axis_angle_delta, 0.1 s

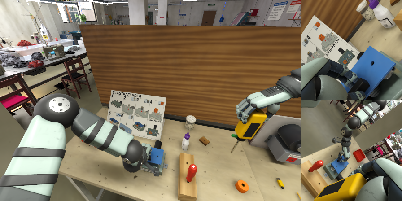R 473 -253 404, 0 0 -100, -4 100 0, 35, tips 12 11 104, 17 59 105, 3 59 105, -11 59 102. L 470 89 104, 12 -1 -99, -99 9 -12, 9, tips 13 -28 104, 20 -50 105, 5 -50 105, -8 -34 50. Base. Camera 144 14 673, 81 14 -57, 17 -99 0

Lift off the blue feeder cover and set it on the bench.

right position: -0.1 0.0 0.1; rotation: -0.31 -0.95 -0.06 0.1; gripper: 2.1; thumb: 0.3 4.4 -1.7; index: 0.0 -2.5 -1.0; middle: 0.1 -1.6 -0.6; ring: 0.1 -0.5 -0.1
left position: -0.1 0.0 0.8; rotation: -0.11 -0.95 0.30 0.1; gripper: 0.0; thumb: 0.1 -0.9 -0.3; index: -0.1 0.5 -0.1; middle: 0.0 0.6 -0.2; ring: 0.0 -0.1 -0.2
base: 0.0 0.0 0.0
